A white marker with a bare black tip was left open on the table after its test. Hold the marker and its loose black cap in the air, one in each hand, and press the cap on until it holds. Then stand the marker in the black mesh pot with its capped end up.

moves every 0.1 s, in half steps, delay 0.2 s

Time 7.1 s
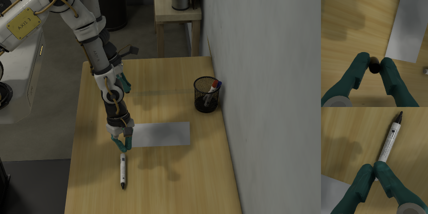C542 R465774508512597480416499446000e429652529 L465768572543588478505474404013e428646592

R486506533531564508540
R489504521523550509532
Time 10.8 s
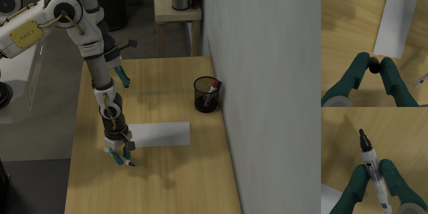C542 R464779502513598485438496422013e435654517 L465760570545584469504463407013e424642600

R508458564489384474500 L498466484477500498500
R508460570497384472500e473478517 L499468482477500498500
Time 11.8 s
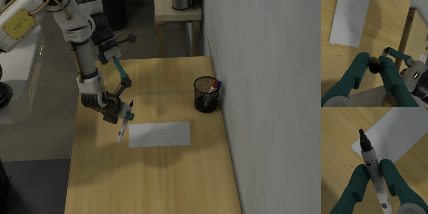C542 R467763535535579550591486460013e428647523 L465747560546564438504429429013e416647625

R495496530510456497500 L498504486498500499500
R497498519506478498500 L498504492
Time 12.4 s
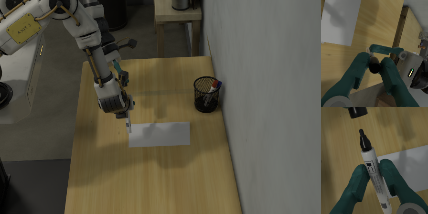C542 R466762543512573567599484499013e432652521 L465748557546560435503426433013e418651627

hold
R502498499
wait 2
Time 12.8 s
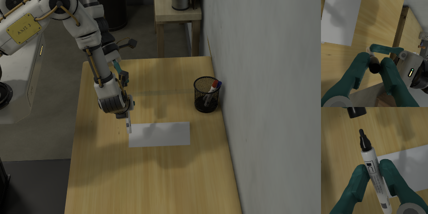C542 R466762543512573567599484499013e432652521 L465748557546560435503426433013e418651627

hold
L498502494
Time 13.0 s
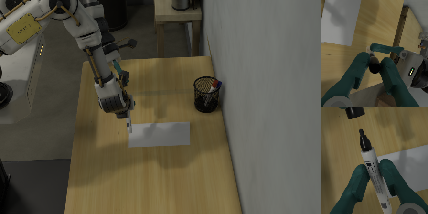C542 R466762543512573567599484499013e432652521 L465748557546560435503426433013e418651627

L499508488
L499514482
L500518477
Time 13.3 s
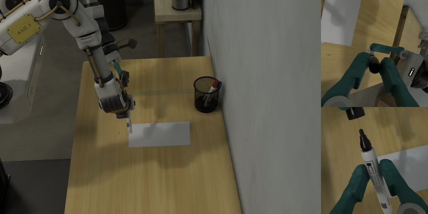C542 R466762543512573567599484499013e432652521 L465749556546560435503426433013e418651627

L502520475
L502520475
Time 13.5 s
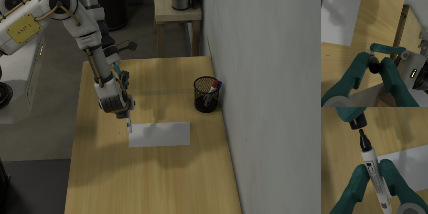C542 R466762543512573567599484499013e432652521 L465750554546560435503426433013e420652625

L500518477
L501514481
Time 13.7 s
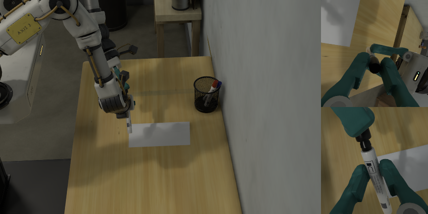C542 R466762543512573567599484499013e432652521 L466752552546560435503426433013e423654623

R498498501 L500512484
R497496505502498499500 L500514484
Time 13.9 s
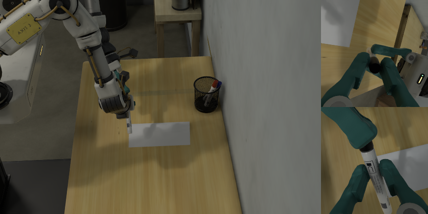C542 R467762542513573567599484499013e432652521 L466754550546560435503426433013e425655621

L499514482
L501514481
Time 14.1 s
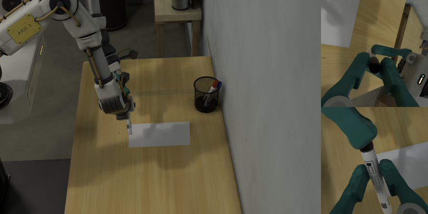C542 R467763542513574566599484499013e432652521 L466755550547560435503426433013e426656620

hold
hold
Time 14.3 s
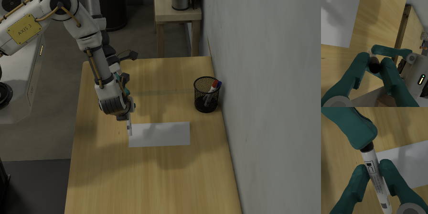C542 R467763541513575566599484499013e432652521 L466755549547560435503426433013e427656620

hold
L499500496
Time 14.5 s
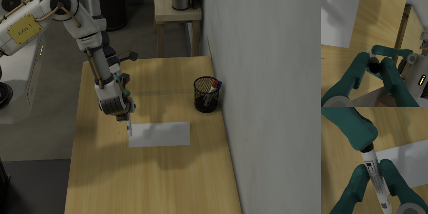C542 R467763541513575565599484499013e432652521 L466756549547560435503426433013e427657619

L497492505
L496488509
L496488509
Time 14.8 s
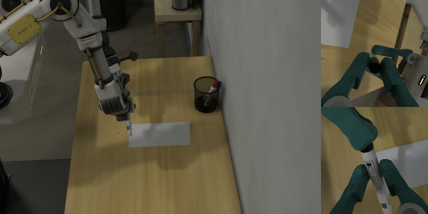C542 R467763541513574566599484499013e432652521 L466755549547560435503426433013e427656619

L498490507
hold
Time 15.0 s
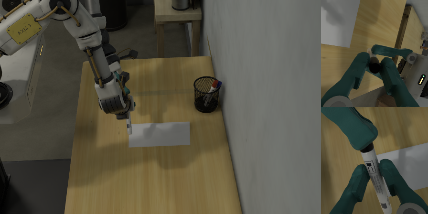C542 R466762543512573567599484499013e432652521 L466754550546561435503426433013e425655621

hold
hold
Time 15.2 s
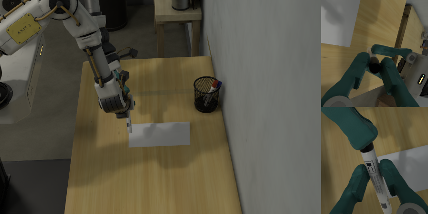C542 R466762543512573567599484499013e432652521 L466754551546561435503426433013e425655621

R498498499
R498498501500500500526
hold
R498498501
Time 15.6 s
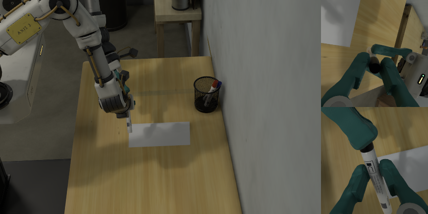C542 R466762543512573567599484499013e432652521 L466754551546561435503426433013e425655621

hold
hold
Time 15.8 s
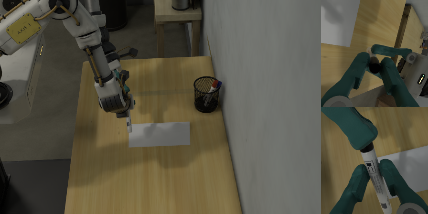C542 R466762543512573567599484499013e432651522 L466753551546561435503426433013e425655621

hold
R499496496 L498496501
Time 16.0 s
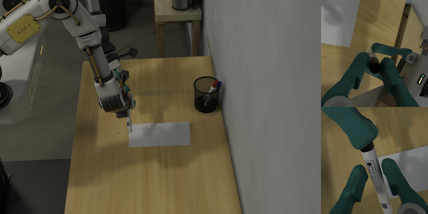C542 R466762543512573567599484499030e432651522 L466753551546561435503426433013e424655621

R497486482 L502486506506500500500
R494474460496500499500 L510474514515502500500
